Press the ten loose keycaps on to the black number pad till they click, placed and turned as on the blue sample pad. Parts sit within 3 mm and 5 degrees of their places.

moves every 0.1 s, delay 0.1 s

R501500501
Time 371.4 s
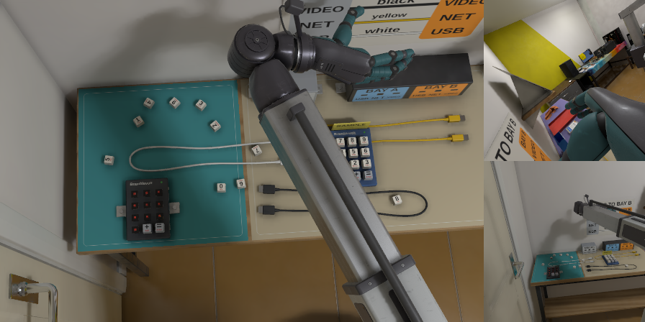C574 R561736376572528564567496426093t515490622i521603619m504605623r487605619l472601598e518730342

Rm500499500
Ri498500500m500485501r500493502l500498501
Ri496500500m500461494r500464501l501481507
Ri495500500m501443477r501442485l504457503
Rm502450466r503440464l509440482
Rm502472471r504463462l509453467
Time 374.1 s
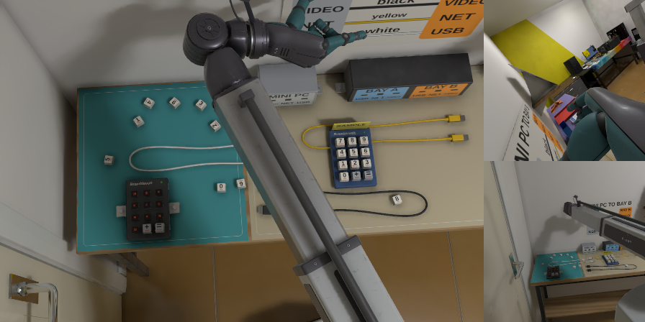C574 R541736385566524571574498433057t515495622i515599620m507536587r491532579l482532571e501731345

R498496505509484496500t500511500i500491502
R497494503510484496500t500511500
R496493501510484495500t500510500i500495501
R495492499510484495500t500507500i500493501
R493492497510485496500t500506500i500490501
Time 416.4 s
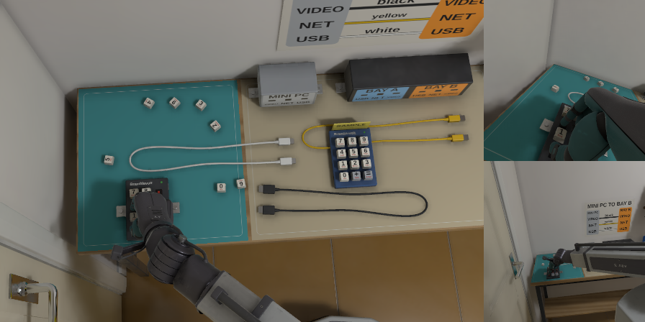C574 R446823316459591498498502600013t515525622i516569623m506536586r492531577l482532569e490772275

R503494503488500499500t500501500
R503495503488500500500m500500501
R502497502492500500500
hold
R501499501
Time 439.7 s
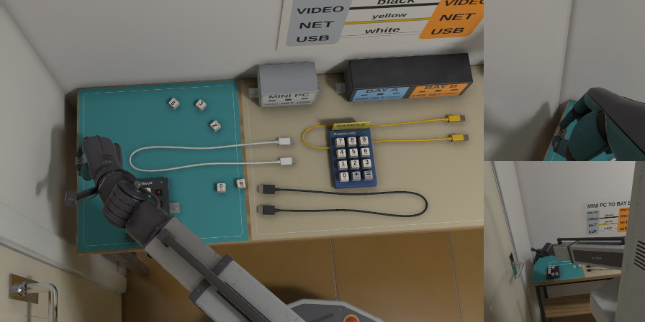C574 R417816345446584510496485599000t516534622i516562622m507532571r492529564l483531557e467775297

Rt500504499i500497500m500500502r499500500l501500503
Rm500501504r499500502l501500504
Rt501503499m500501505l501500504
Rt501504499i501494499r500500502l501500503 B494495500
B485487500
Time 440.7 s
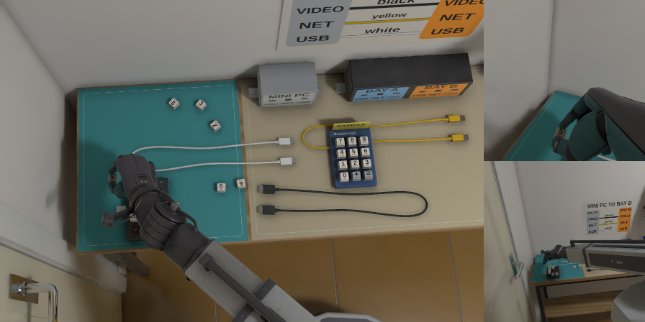C574 R440816332446584511496485599000t516533623i516561622m507533576r492529569l483531561e490775284

B463468500
B470474500
B479481500
B489490500
hold
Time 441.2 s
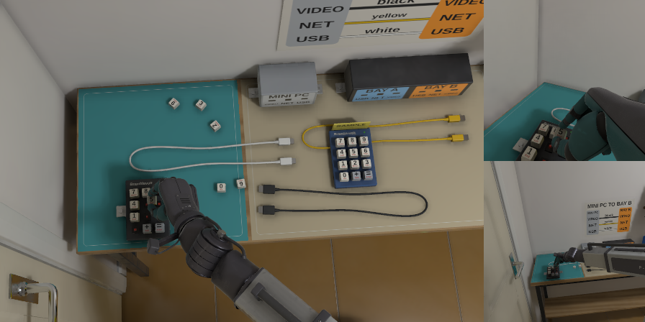C574 R457816323446583511496485599000t516533623i516561622m507533576r492529569l483531561e506775275

hold
hold
hold
hold
hold
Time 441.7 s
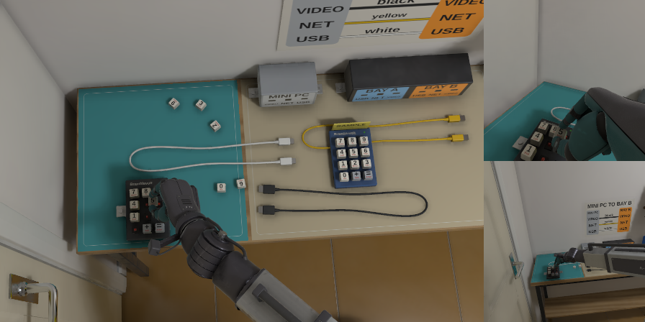C574 R457816323446584511496485599000t516533623i516561622m507533576r492529569l483531561e506775275

hold
R497504501499499500500
R492508501498498501500
R491510502497498501500
R493510502
R496509501499499500500
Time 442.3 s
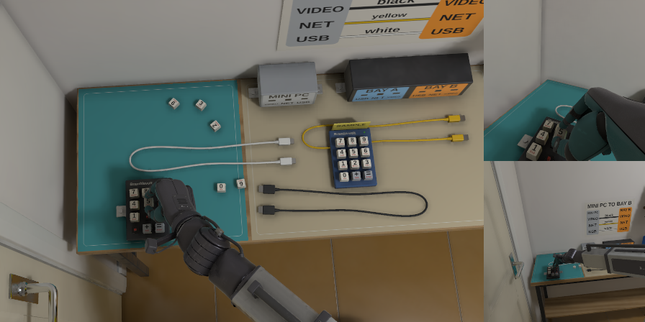C574 R453820323445584507494488599000t516533623i516561622m507533576r492529569l483531561e504778277

R498507501
R500507501499500500500
R500507501
R500505501
R501503501t501505498i500497499
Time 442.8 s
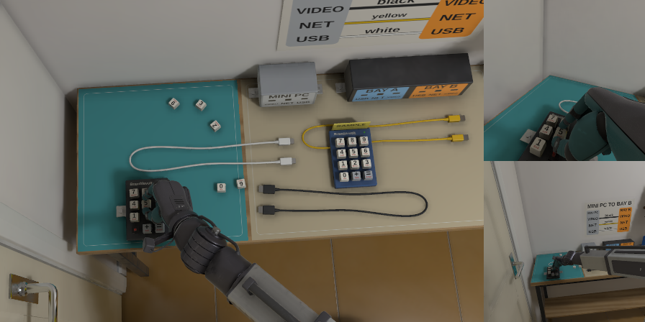C574 R452824323445584506494489599000t516533623i516561622m507533576r492529569l483531561e503781278

Rt500502500i500499500r500500499
Rt500499500i500501500r500500499l499500500
Rr499500500l499500500
Rt500499500i500501500r499500500l501500500
Rt500499500i499502500r501500500l501500500
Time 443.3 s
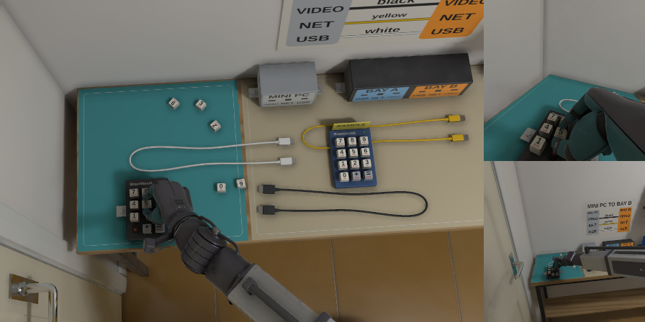C574 R452824323445584506493489599001t515532623i516562622m507533576r492529569l482530561e503781278

Rt500497500i499505501r501500500
Rt500494500i499509501m500501503r500500503l500500502
Rt500495499i499511501m500502507r499501506
Ri499512501m500502508r499502506l500500505
Ri498513501m500502507r499502505l500502507
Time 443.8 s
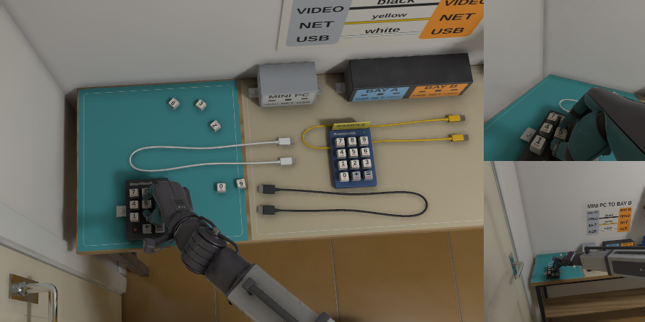C574 R452824323445584506493489599005t515529622i516563622m507534581r492530573l482530563e503781278

Rt499496501i498514501r500501503l500502507
Rt499496501i498515501r500500502l500501502
Rt499495501i498516501r500500501l500501502
Ri497517500m500500501l500501502
R500500502t499494501i497518500
R500499502i497519500
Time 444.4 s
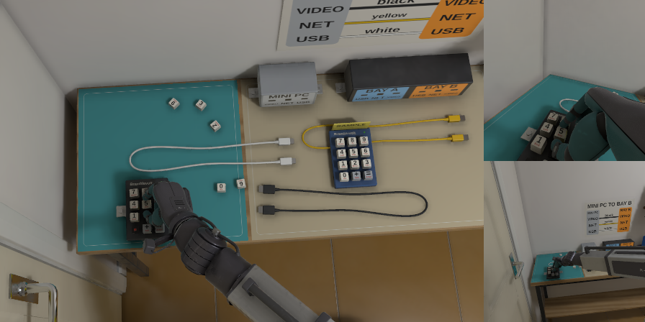C574 R452824323446584506493489599006t515529621i515564622m507536587r491531578l482532570e503781278

R501498503t500493501i498520500l500500501
R501497503499500500500t500492502i498521500
R501495504492500500500i498521500
R502493505485500499500i498521499
R503493506482500499500t500501499i498521499
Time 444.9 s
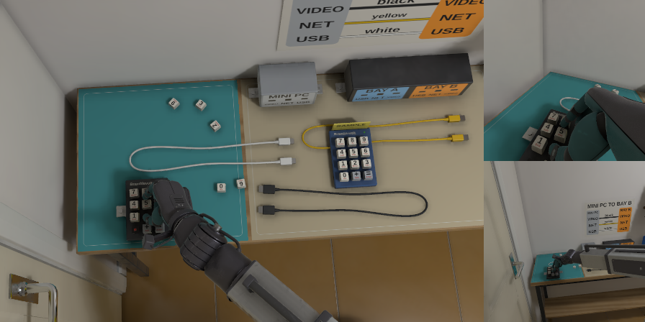C574 R453822323446584496494501600020t515521623i514578623m507536587r491531578l482532570e503776282

R504495503483500499500t500504499i500500499
R503496501489500499500t500504499i501487500
Ri501486501
Ri501491501
hold
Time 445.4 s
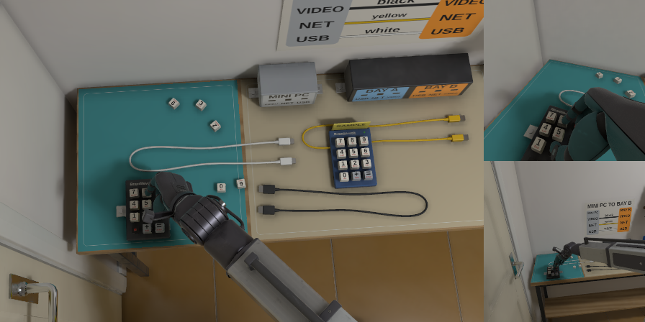C574 R453821323447583482494518598013t515526622i515571623m507536587r491531578l482532570e503772288

Ri500498500
hold
R501500500
hold
R501499500
hold
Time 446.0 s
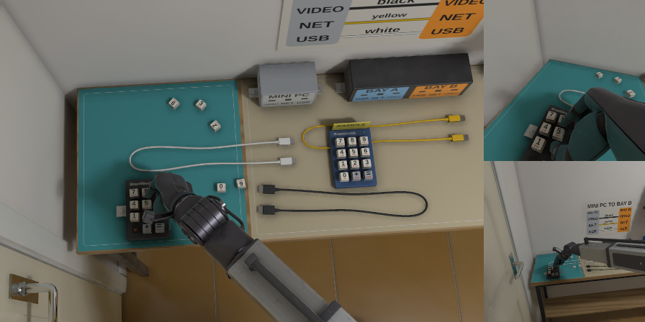C574 R454821323447583482494517598012t515526622i515569623m507536587r491531578l482532570e503772288

hold
hold
R499500493
R498500486
R499502490
R499505497
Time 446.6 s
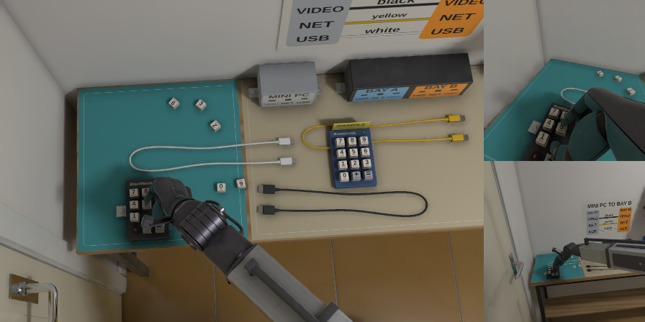C574 R453821319447583482494517598012t515526622i515569623m507536587r491531578l482532570e503772284

R499508500
R499511500
R498511499
hold
Ri499503500
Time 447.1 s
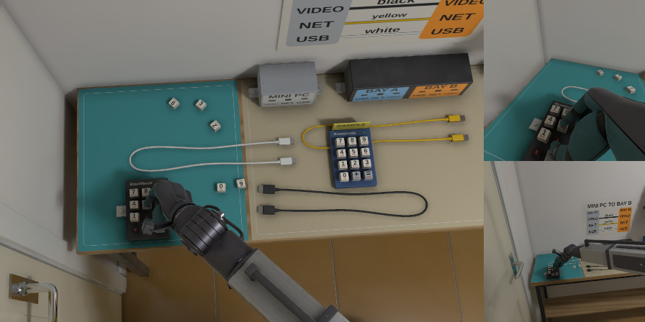C574 R453822319446583484494516599011t515526622i516567623m507536587r491531578l482532570e503773284

hold
R498507499i499504500
R497497499
R500485500t500501500i499503500
R512479505500500501500i499500500
R528483509502501502500i500498500
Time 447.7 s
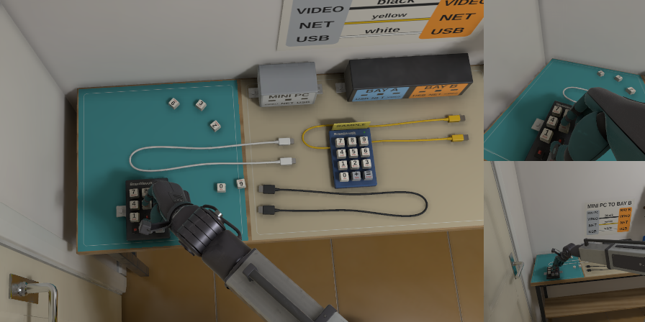C574 R453818319447583483494517598012t515526622i515570623m507536587r491531578l482532570e504769284

R541490514504502503500
R549496517505503503500
R552502518505503502500
R553507518505503502500
R552511518505503503500
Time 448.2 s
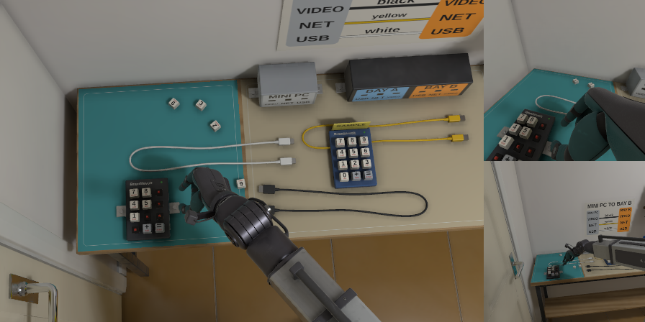C574 R478815327443581492498508600010t515527622i515568623m507536587r491531578l482532570e528770284

R550513517505502503500
R539512514505502502500
R526510510
R513506505501501500500
hold
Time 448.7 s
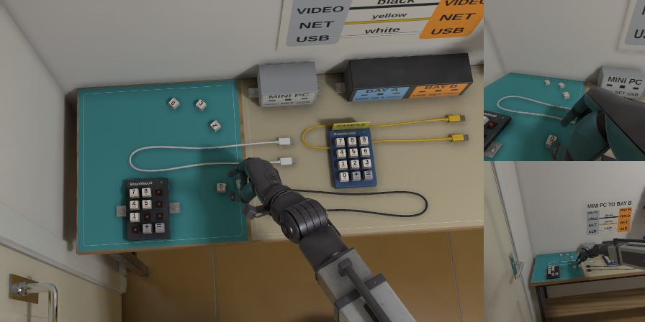C574 R499821334439579500501500600010t515527622i515568623m507536587r491531578l482532570e544776285

hold
hold
R492508501
R485517501500499500500
R485517501500498500500
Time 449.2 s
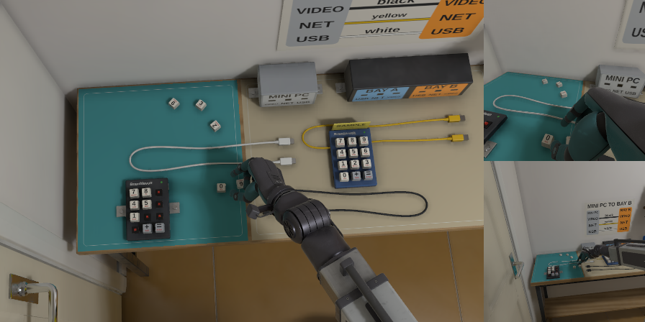C574 R496823334439579501501500600010t515527622i515568623m507536587r491531578l482532570e541780286

R489514500
R493509500
R497506501
R499503501
hold
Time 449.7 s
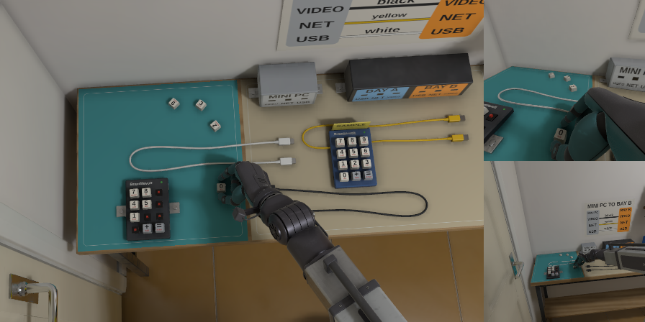C574 R492829334439580500500500600010t515527622i515568623m507536587r491531578l482532570e538784287

hold
Rt500501500i500498500
R501501501t500503499i500496499r500500499
Rt500508498i501491499m500499497r500499496l501499497
Rt500502500i500498500m499500500r500500499l500500501
Rt500503501i500497500
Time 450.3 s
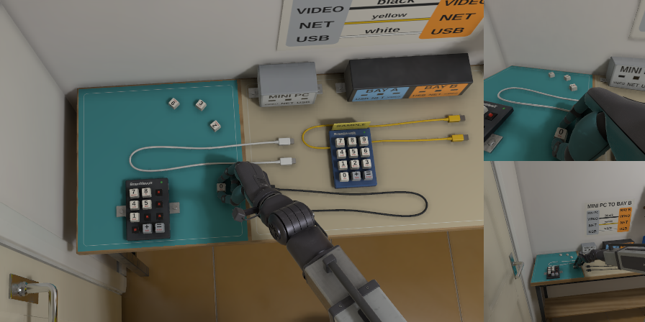C574 R492830334439580500500500600003t515531621i516563622m506536586r491531578l482532570e538784287

Rt500499500i500502500l500501502
Rt501507499i501495499m500500499r500500498l501500499
Rt501511497i501490498m501498496r500499496l502499496
Rt501512496i502488497r500499496
Rm501498496r500499496l502499496
Rt501512497i502488497m500498496r500499496l501499496
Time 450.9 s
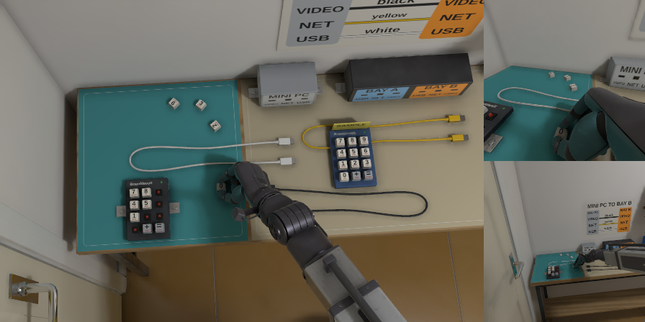C574 R492829334439580500500500600000t515534621i516561622m507534583r492531575l483531566e538784287

Rm500498496r500499496l501499496
Rm500499496r500499496l501500496
Rt501511496m500499496r500499496l501500497
R500493501m500499496r500499496l501500497
R498485500m500499496r500499496l500500498
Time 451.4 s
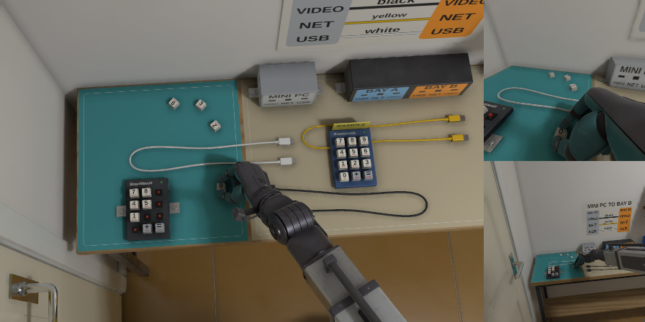C574 R492829334439580500500500600000t515534622i516561622m507532577r492529569l484530560e538783287

R490481494501500500500
R480481487m500500497r500500496l500501499
R469481481501500500500
R460482476502499500500
R456487473502499500500m500501498r500500497l501500500
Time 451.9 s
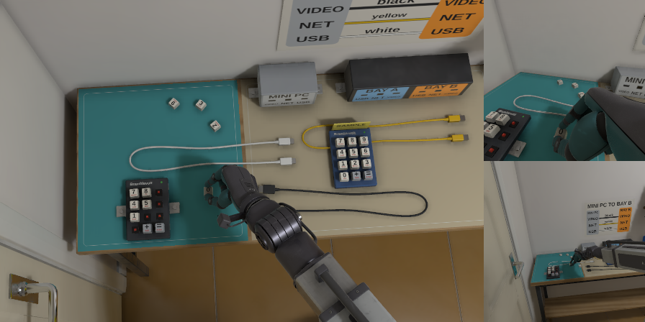C574 R481819327440580501499498600000t515534622i516561622m507531572r492529565l483531557e527775279

R455491473502500501500
R455496473502500501500
R457499474
R466501479501499501500
R477502486
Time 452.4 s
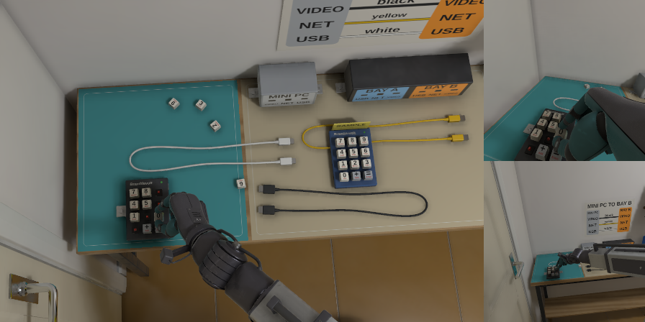C574 R455816312440580503499495600000t515534622i516561622m507532570r492528564l483531556e507774267

R489502494
R497501499500500500500
R501500501
hold
hold
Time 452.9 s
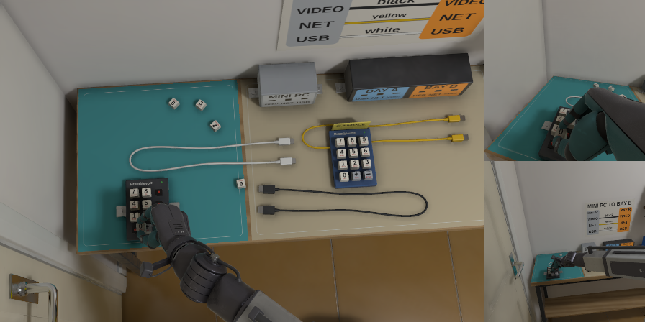C574 R451816309439579504498494600000t515534622i516561622m507532570r492528564l483531556e505774266

R497503501500499500500
R493507501
R491509501500498500500
R492509501t502512495i501489497
R495507501500499501500
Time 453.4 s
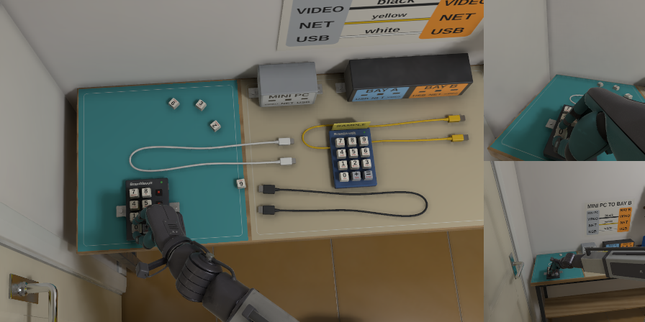C574 R447820309439579502496494600000t515534621i516561622m507532570r492528564l483531556e502778267

R498506501
R500507501
R501507501
R501505501
R501503501t501508497i501491498r500500499
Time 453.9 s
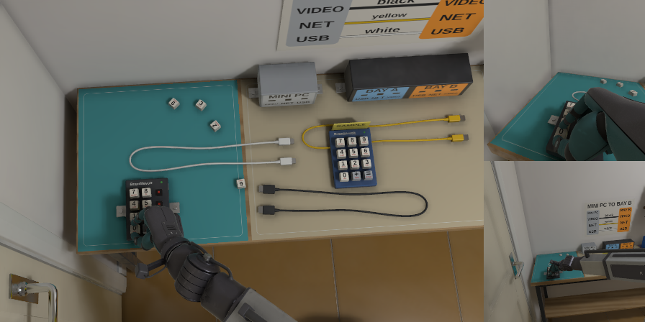C574 R447823309439579502496494600000t515535621i516561622m507532570r492528564l483531556e501781267

Rt500503499i500497499
R500500501t500499500i500501500r499500500l499500500
Rr499500500l499500500
Ri500501500r500500499l501500500
Rt500499500i500501500r501500500l501500500
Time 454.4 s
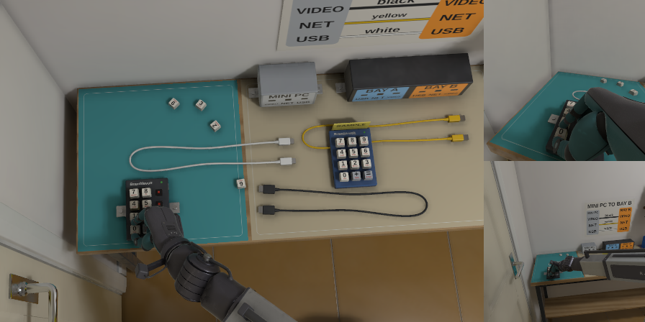C574 R447824309439579502496494600000t515533621i516563622m507532570r492528564l482531556e501781267

Rt500497500i499503500
Rt500493500i499506500m500500504r500500503l500500502
Ri499508500m500500507r499499505l500500509
Ri499509501m500502510r499502508l500500507
Rt500499500i499510501m500502506r499501506l499501509
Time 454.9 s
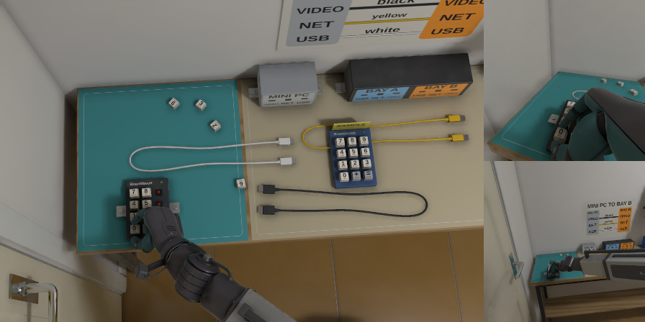C574 R447824309439579502496494600008t515526621i515565622m507533577r492528570l483530562e501781267

Ri499511501m500501504
Ri499511501m499501503r500501503l500501505
R501499503i499512501m499501503r500501503
Ri499513501m500501503
R500498503i499514501m500501503r500501502l500501502
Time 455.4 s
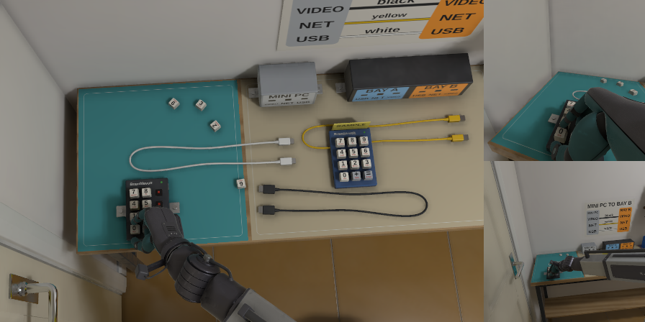C574 R447824309439579502496494600009t515526621i516565623m506535583r492530577l482531569e501781267

R501497503499500500500m500501503l500501502
R502496503494500499500i499515500
R502495503488500499500i500499500
R504495502485500499500i500492500
R505495501485500499500i500491500
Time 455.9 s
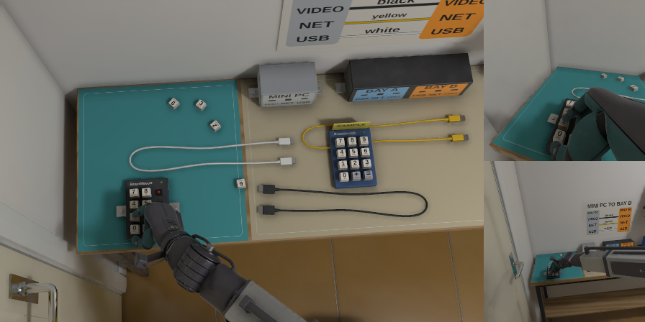C574 R448821310440579488496512599013t515526621i515573623m506536586r492531578l482532570e501776272

R503497500490500500500
hold
hold
hold
R498499493
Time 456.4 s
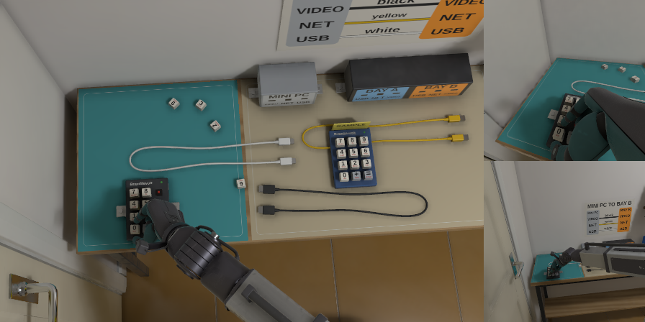C574 R448821309440578484496518598012t515526621i515569623m506536586r492531578l482532570e502774275

R496500487
R497502491
R499505498
R499508500
R499510500
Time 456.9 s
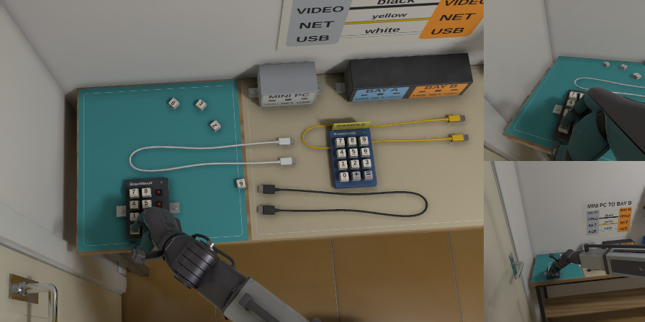C574 R447822306439578484496517598011t515526621i515568623m506536586r492531578l482532570e501775271

R498510499
R498509499499499499500
hold
Ri498503500
R498506499
R497496499
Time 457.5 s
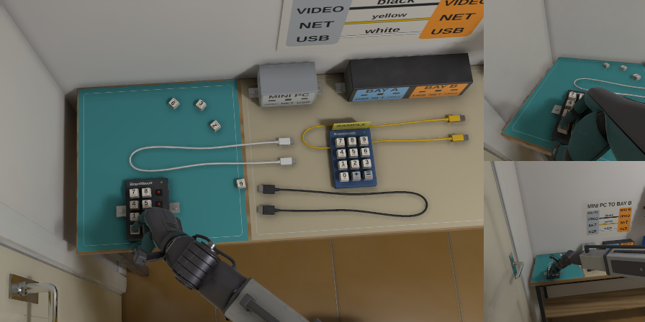C574 R447822306439578485496516599010t515526621i516567623m506536586r492531578l482532570e501775271

R499484501i499501500
R506478511500497498500t500501501i500499500
R514481523501493496500
R520485535502489494500t500501500
R524489541504487493500
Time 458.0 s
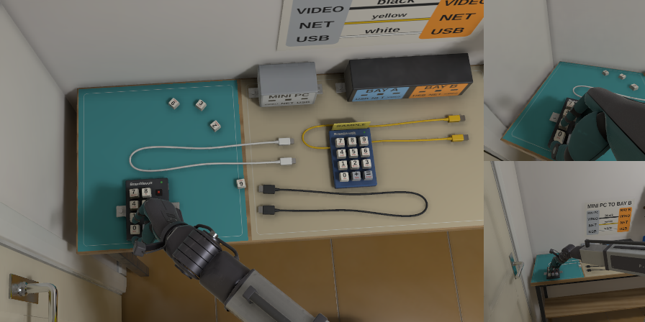C574 R451814312445581481489516598010t515527622i515568623m506536586r492531578l482532570e504766281

R526492544505487492500
R527495545505487492500
R527497545505486492500
R527500544506486493500
R526503544507487493500
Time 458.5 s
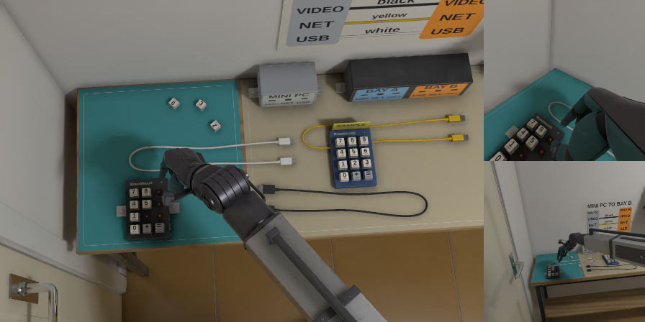C574 R466811336464590477466510594010t515527622i515568623m506536586r492531578l482532570e514762305

R526505544507487493500
R527506544507487494500
R527508543508488494500
R525509539508489495500
R522509535507490495500
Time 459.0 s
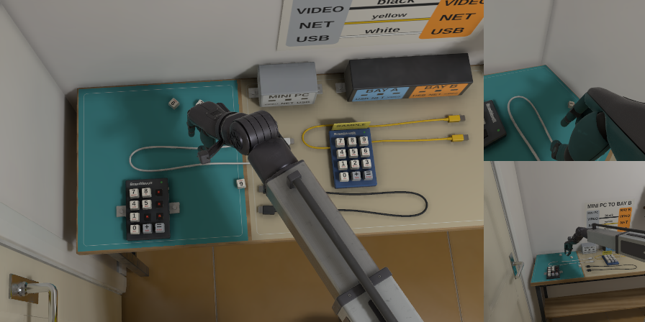C574 R481815360480597483445503583010t515527622i515568623m506536586r492531578l482532570e523764327

R518508529505492496500
R513507520504494498500
R508504511
hold
hold
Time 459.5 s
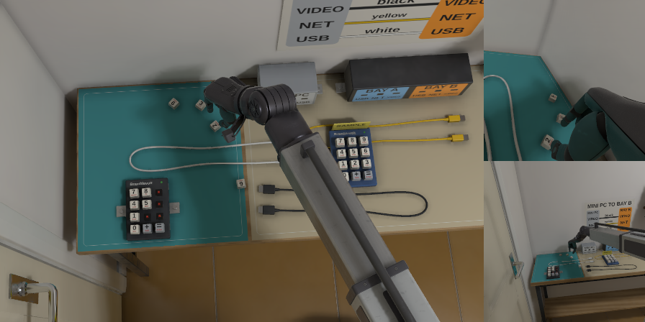C574 R489818371486598489436500577010t515527622i515568623m506536586r492531578l482532570e528767336

hold
R499511498
R498521497
R498520498
R499517498500501499500
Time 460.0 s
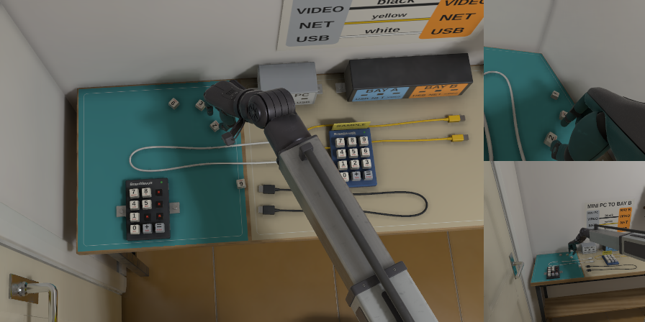C574 R488824370486598489436500577010t515527622i515568623m506536586r492531578l482532570e527773335

R499512498
R499508499t500501500i500498500
R500504500t500503499i501495499r500500499
R501502501t500508498i501490498m500499497r500499497l501500498
Rt500500501i500499500m500501501r499500500l500500501
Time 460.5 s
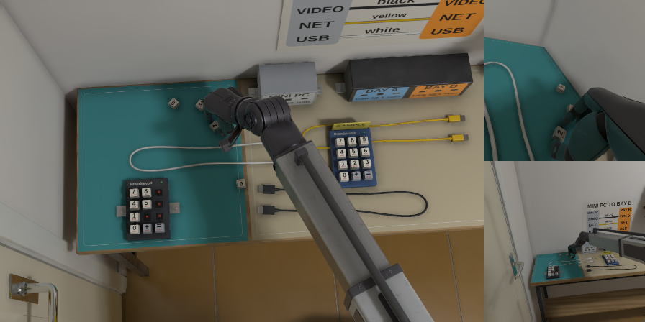C574 R487829370487599489437501577006t515529621i515564622m506536586r492531578l482532570e526776334

Rt500502501i500499500m500501501
Rt501500500i500504501l500500501
Rt501508497i501496499m500499498r500499497l501500498
Rt501512496i501491498m500498496r501499496l502499496
Rt499498501i499503500m500500501r501500500l501501501
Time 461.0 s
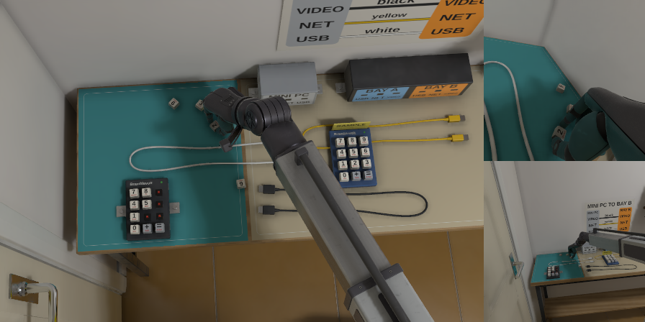C574 R488829370487599489437501577001t516534621i516563622m506536585r491531577l482532569e526776335

Rt500501500i500499500m500501501r500501501l500501502
Rt500505499i501494499m500500498r500500498l500500499
Rt501510497i502490498m500498496r500499496l501499496
Rm500498496r500499496
Rt501510497i501491498m500498496r500499496l502500496
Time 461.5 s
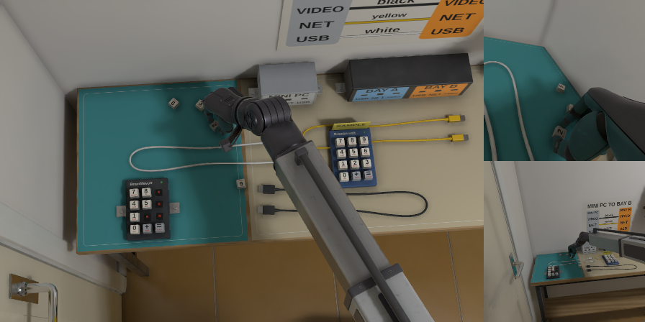C574 R488829370487599489437501577000t516534621i516562622m506535582r492530575l482531566e526776335

Rm500499496r500499496l502500496
Rm500499496r500499496l501500496
R500499500t501510497i502490498m500499496r500499496l501499496
R500492500m500499496r500499496l500500496
R500486500t501511497i502488497m501499496r500499496
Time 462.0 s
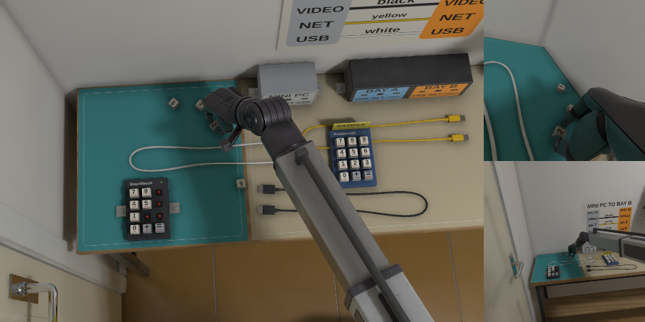C574 R487829370487599489437501577000t516535621i516562622m506533576r492529569l484531560e526775334

R498485496500505500500t501512496i501489497m501499496r500500496
R496487492500511500500
R493489488499515499500m500500497r500500497l500500499
R492490485498518499500
R491491484499519499500
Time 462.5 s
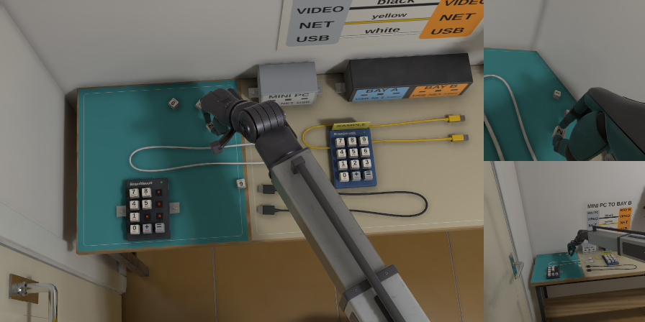C574 R485821365486598490452502588000t515535622i516562622m507532571r492528565l483531557e520768325

R491492484499519499500
R491493484498519499500
R491493484498519499500
R490493484499519499500
R491495484499519500500
